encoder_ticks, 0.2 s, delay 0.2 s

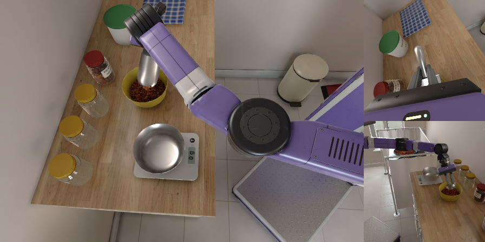R joints 54 86 75 44 -91 -64 49, 424 -804 170, -29 -51 -81, -64 74 -23, 17. Torso joints 462. Camera 691 -299 710, -25 -35 -90, -75 66 -5
2667,3022,2906,2543,1009,1321,2609,17,462

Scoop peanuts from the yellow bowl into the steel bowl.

2717,3044,2948,2510,1013,1242,2740,0,467
